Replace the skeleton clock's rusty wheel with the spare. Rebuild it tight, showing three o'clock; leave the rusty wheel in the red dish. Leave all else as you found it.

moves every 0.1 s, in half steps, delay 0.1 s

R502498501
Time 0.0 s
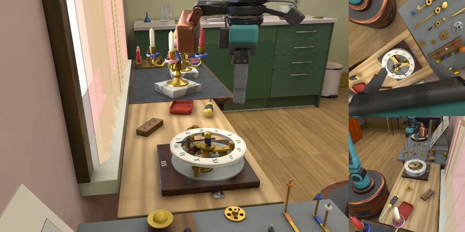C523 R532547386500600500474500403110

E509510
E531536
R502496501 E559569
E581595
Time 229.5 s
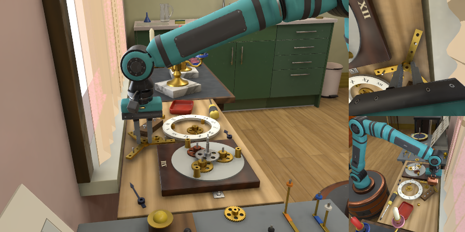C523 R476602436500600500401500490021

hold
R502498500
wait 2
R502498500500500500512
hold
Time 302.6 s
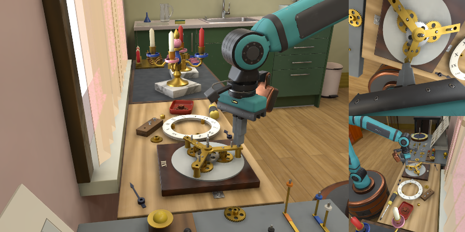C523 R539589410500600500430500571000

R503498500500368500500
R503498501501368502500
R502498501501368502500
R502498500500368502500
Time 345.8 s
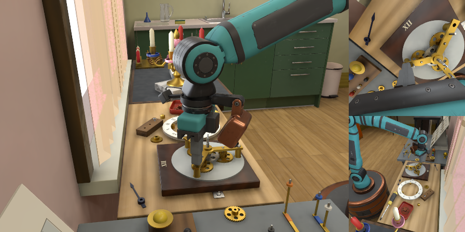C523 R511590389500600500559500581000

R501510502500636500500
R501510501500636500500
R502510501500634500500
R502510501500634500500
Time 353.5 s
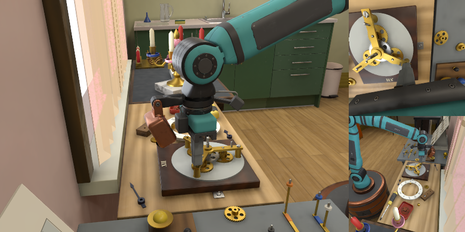C523 R511590389501600500504500400000

R500510502502634502500
R500510502502636502500
R501510504503634501500
R502510503500634500500
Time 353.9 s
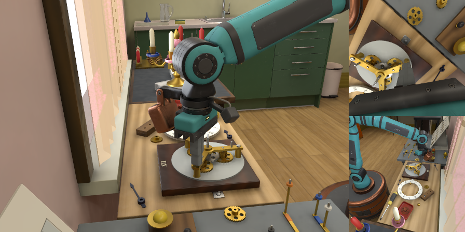C523 R511590389500600500437500422000

R503510503500634500500
R501510503500636500500
R501510503503636499500
R502510502502634498500
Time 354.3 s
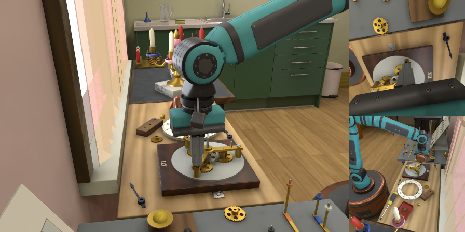C523 R511590389500600500400500504000

R502510502500634500500
R502510501500634500500
R503510501500628500500
R501510502500590500500
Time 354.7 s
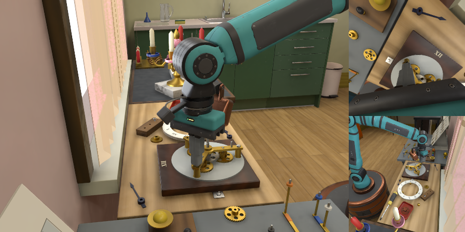C523 R511590389500600500434500575000

hold
R502510501500514500500
hold
hold
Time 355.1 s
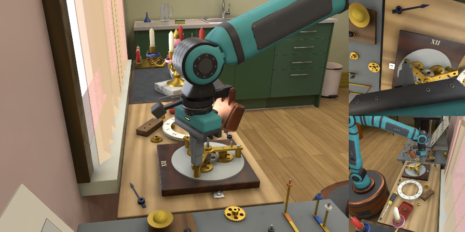C523 R511590389500600500450500586000

R502500501
R502492501500494500500
R502490501500460500500
R503490502500422500500
R503492502500394500500
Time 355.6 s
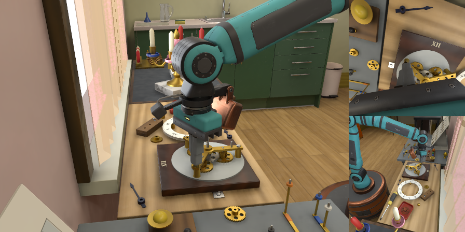C523 R511589389500600500433500574000

R501496501500386500500
R501498502500384500500
R503498501500382500500
R502498501498382501500
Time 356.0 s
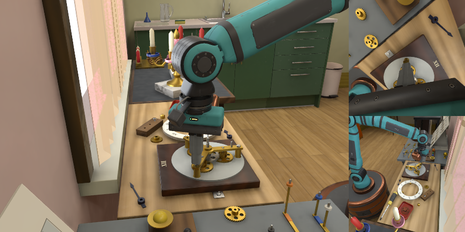C523 R511589389501600501401500511000

R502496500498382500500
R502498500500384500500
R502498501500384500500
R502498501499384502500
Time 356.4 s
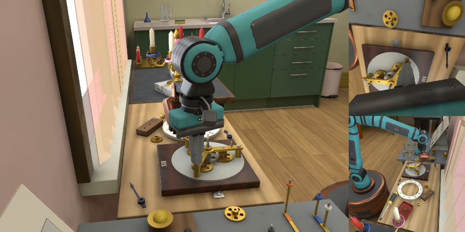C523 R511589389501600500414501450000

R503498502499390502500
R503506503499422501500
R503512501500468500500
R501512502500530500500
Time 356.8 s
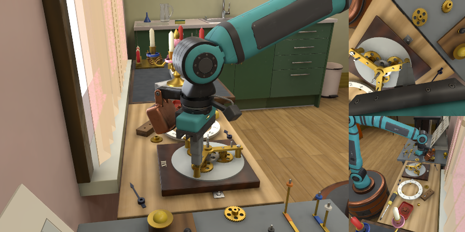C523 R511590389500600500457500410000

R503510501500578500500
R503510501500608500500
R501510502500618500500
R501510501500620500500
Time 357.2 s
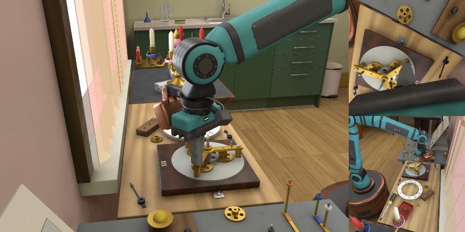C523 R511590389500600500422500437000

R502510501500620500500
R502510501500620500500
R500510500500620500500
R500510500500620500500
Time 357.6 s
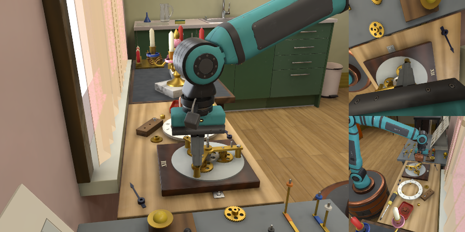C523 R511590389500600500401500515000

R500510502500620500500
R501510502500620500500
R501510502500614500500
R500510500500580500500
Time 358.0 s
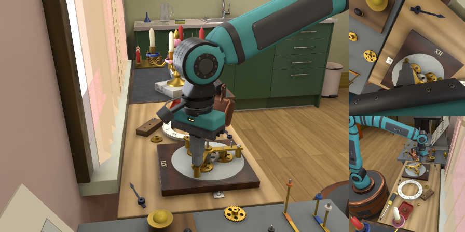C523 R511590389500600500429500571000

hold
hold
hold
hold
R499502502
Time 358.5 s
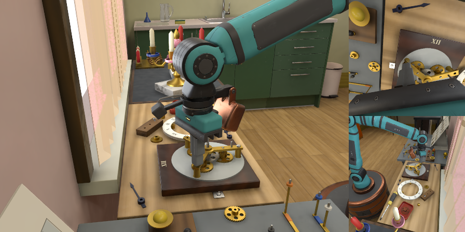C523 R511590389500600500449500586000

R499492502
R499480502
R499468506499500502500
R494462526499484502500
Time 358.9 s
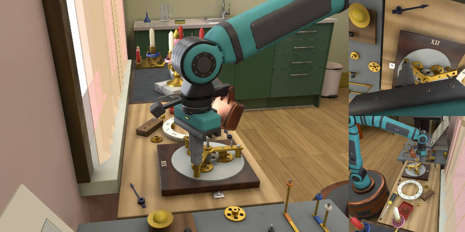C523 R510588390500600500449500586000

R486468552500466500519
R474478583500446500500
R467488602500434500500
R462494615500428500500
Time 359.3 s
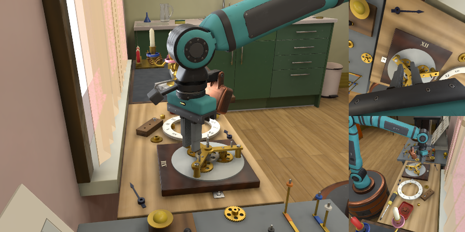C523 R506584402500600500427500569019

R461496619501426501500
R461496621501424502500
R460496623501422502500
R460496624500422500500
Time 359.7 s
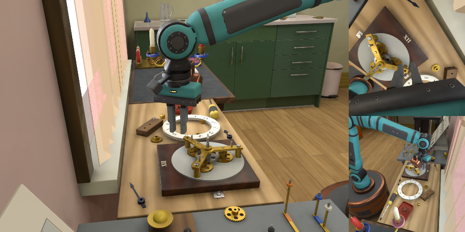C523 R499584423500600500404500528019

R460498622502422499500
R461498622502422502500
R461498622502422502500
R459498623500424502500
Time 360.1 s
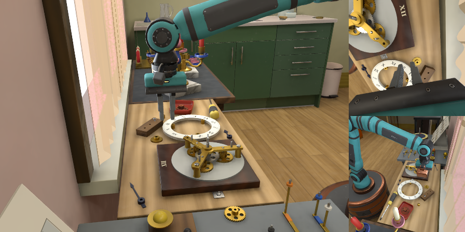C523 R491584445500600500402500479019

R461498618500426500500
R465506609500430500500
R471514595502438501500
R477524575502448501500
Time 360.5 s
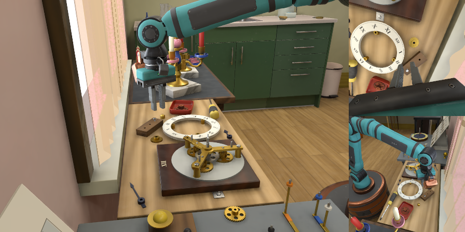C523 R485585465501600500420500440019

R483532555502458501500
R491532532500468500500
R497528514500480500500
R500514503501490501500
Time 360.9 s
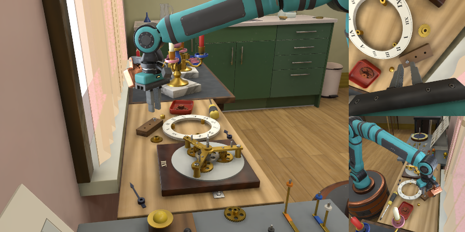C523 R482591472501600500435500424019

R500506500501496502500
hold
hold
hold
R502518499
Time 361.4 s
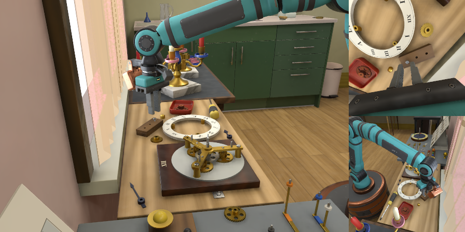C523 R482592472500600500437500423019

R502536499
R502540499
R500524500
hold
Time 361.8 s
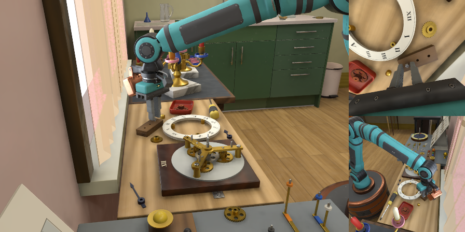C523 R482598472500600500437500423019

hold
hold
R503496500500500500481
hold
hold
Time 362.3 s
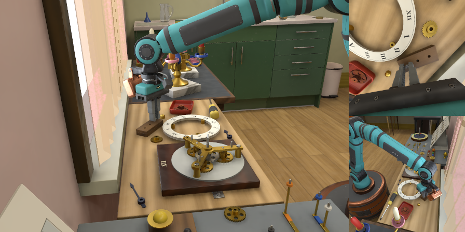C523 R482598472500600500437500423010

R502498499
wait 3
R501488502
R501478502
R503468500
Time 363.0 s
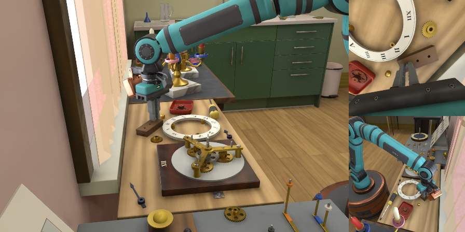C523 R482597472500600500437500423010

R503462497500498500500
R505448491500484500500
R512434480500464500500
R524430456500434500500
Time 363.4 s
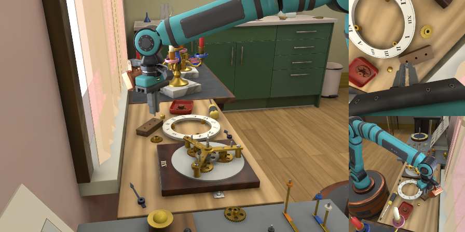C523 R482589471500600500444500417010

R537438434500408500500
R545460419500390500500
R545478417498384501500
R543492423498382498500
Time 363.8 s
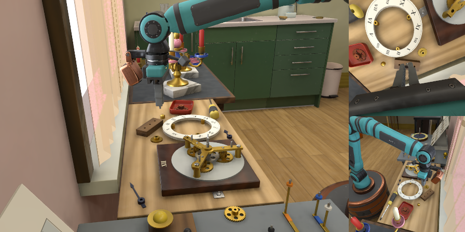C523 R488581460500600501494501400010

R538496429498382498500
R537500432498380500500
R535498437498380499500
R535496440500380500500
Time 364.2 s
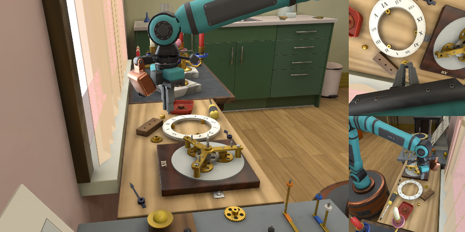C523 R495581447500600500563500422010

R532498442500380500500
R532498444500380500500
R530500445499380498500
R531502448500380498500
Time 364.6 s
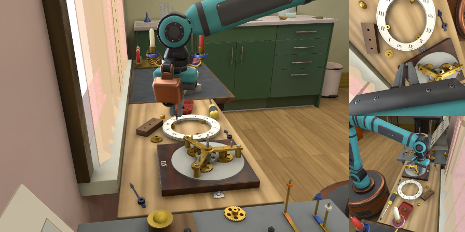C523 R501581435500600501600500496010

R528504449498380500500
R527510453498380500500
R525518458498386499500
R519522471500406500500
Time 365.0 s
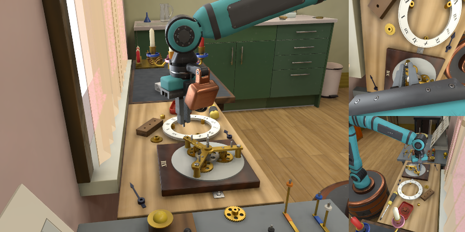C523 R506583426500600500577500564010

R511522483500434500500
R505514493500464500500
R503506498500484500500
R503500501
